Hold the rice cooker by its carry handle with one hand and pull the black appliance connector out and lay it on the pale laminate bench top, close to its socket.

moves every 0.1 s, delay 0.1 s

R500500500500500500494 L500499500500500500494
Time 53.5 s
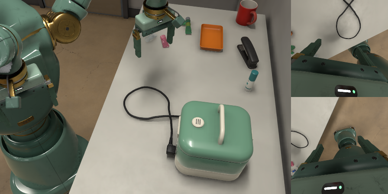C551 R428640349500600500416500446110e368596312 L507644418501600500416501445110e473588482

R507504500499497498500 L505499494498502500500
R519510499496493494487 L514498484494506499488
R529515499495490492500 L522498476491510498500
R533518499494488490480 L525497472489511498492
R535519498494487489500 L526496469488511497500
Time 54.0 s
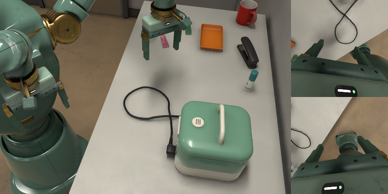C551 R437645349509600495423504436102e371598313 L514643411502600491411497454088e478592480

R535518498493486489493 L526496469488511497493
R536518498493486489500 L526496469488512497500
R536519499494487488493 L527496469488512497492
R536519499494487488500 L527495468487512497500
R536518499493486488492 L526495468487512497493
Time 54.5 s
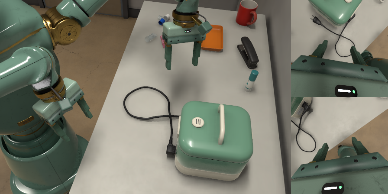C551 R456656348530595488442508419076e379605315 L528641394501595470403494476073e490600473

R536518499493487489500 L525495469487511497500
R536518500494487489493 L525496468487511497493
R536517499494487488500 L525497467488511497500e514509474
R535517499493486488493 L524499465488511497494e515512471
R536518500493486488500 L524503463488511497500e516517468
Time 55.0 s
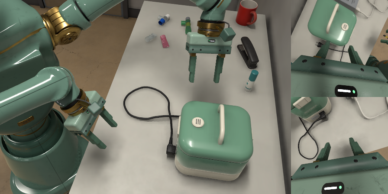C551 R476665347551585487466507406054e386615316 L542640377496587451400495498053e497604460

R536518501494487488496e511528503 L523506461488511497497e515521465
R531515500494488490500e509526503 L519508464489509498500e512520466
R524512500495490492500 L514508470491507498500e508516471
R515506500497494494500 L508504481494504498500e505511481
R506502501 L502501492497502499500
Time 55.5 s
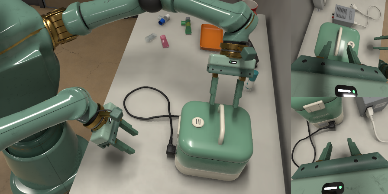C551 R492674347566574492487500401050e391627319 L552644359489577438401499516050e504612442

hold
hold
hold
hold
L500499500
L500498500
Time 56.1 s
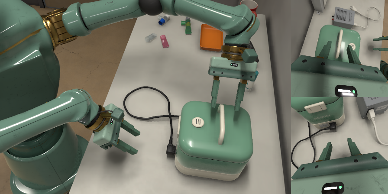C551 R493674347568573492488500401050e392629319 L552644358489577437401500517050e505614440

L499498500
hold
hold
L499501499500500500494
L497510493500499500500e503507499
L496519487500499500494e503510497
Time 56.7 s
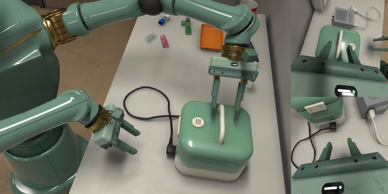C551 R493674347568573492488500401050e392629319 L552644358489577437401500517044e505614440

L496520486500499500500e502508496
L497518487500499500494e501507496
L498510491e500504497
Le500502499
L499499500
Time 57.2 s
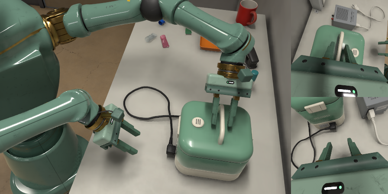C551 R493674347568573492488500401050e392629319 L551653351490577436401500515032e506618438

hold
hold
L499499500500500500468
hold
hold
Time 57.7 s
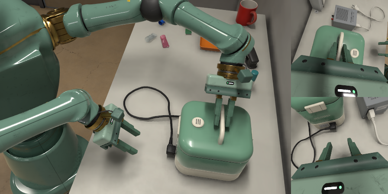C551 R493674347568573492488500401050e392629319 L551653351490577436401500515014e506618437

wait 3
R500500500 L498493500
R501501499 L495488500
R501501499 L482485498500499500500
R500500500 L468485496499498500500
R500499500 L463489496499498500500
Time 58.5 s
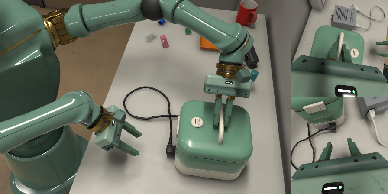C551 R494675347567573492488500401050e392629319 L548651350491577437401500514013e505616439

R500500500 L464491498499499501500
R501501500 L467494498500499501500
R501501500 L470496498500499501500
R500500500 L482499499
R500500500500499500500 L495501501
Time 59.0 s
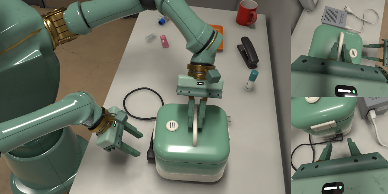C551 R495676346568573492488500401050e393630320 L531650348494577436401500510014e504614448

R501501500 L504502501
R501501500 L506501501
R501500499 L506501501500499499500
R501500499 L505501500
L503500501
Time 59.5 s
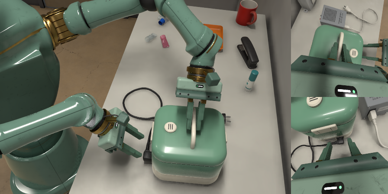C551 R496677346568573493489500401050e393631320 L532652347492576436401499511014e504615448

hold
hold
hold
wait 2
R498498501
hold
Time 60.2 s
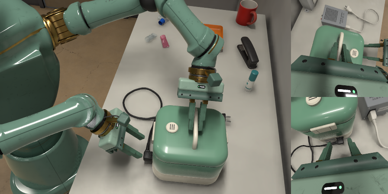C551 R496677346568573493489500401050e393631320 L533652347493576436401499510014e505615447

hold
hold
L500498500
L501498500
L501498500
hold
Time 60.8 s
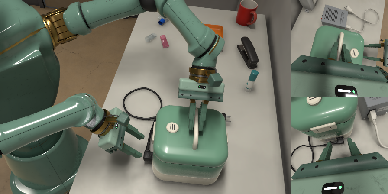C551 R496677346568573493489500401050e393631320 L533653347493576436401499510014e505615447

hold
hold
R506509501500500500496
R513519501500500500492
R514521500
R511517499
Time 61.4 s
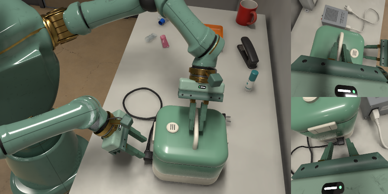C551 R499681346567574493489500401042e395634323 L533653347493577436401499510014e505615447

R507513500
R504508500
R501504500
R500501500
hold
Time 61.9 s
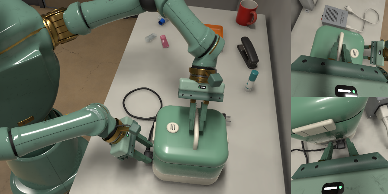C551 R503687346568573493489500401042e398638326 L533653347493577436401499510014e505615447

hold
R499500500500500500460
R499500500500500500460
R499500500500500500469
hold
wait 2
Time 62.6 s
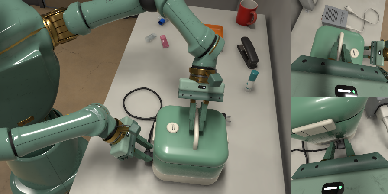C551 R503687346568573493489500401031e398638326 L533653347493577436401500510014e505615447

R497499500500500501500 L500500501
R495497500500500502500 L501501501
R493497501500500503500 L501502501
R492497501500500504500
R492498501500500504500 L502502501
R491498501500500504500
R491499501500500504500 L504503501
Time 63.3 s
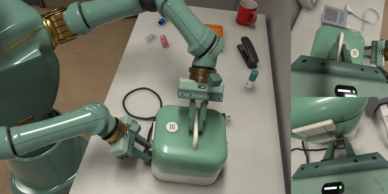C551 R502686346566575493489500401031e398637326 L533652347492577436401499511014e505615447

R491500501500500504500
R490500501 L505503501
R489500501
R486501501
R484502501
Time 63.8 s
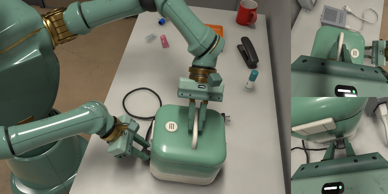C551 R500686346565575493490500401031e397636325 L533652347492576436401499512014e505615446

hold
hold
hold
hold
hold
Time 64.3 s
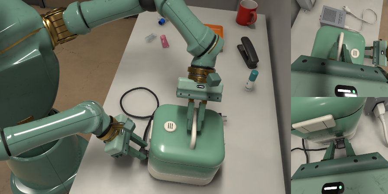C551 R498685346566575493490500401031e396636323 L532652347491576436401498512014e505615446

R494505501500501502500 L501505502
R497505501500501500500 L495506502
L496505502
R496499501 L499504501
R495497501500499502500
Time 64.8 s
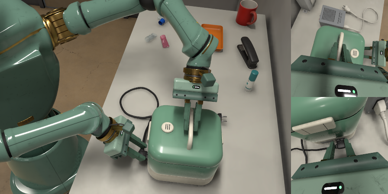C551 R498687346566574492488500401031e395636323 L530652347493576436401501511014e504615448

R493498501500499503500
R492498502500500503500 L502503501
R492498502501500503500
R492499502501500504500 L503504501
R491500501
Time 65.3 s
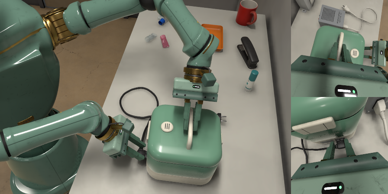C551 R497686346565576493489500401031e395635323 L529652347492576436401499512014e504615448

R489500502 L504504501
R490499501
R491499501
R491499501 L502503501
R494500501 L501503501
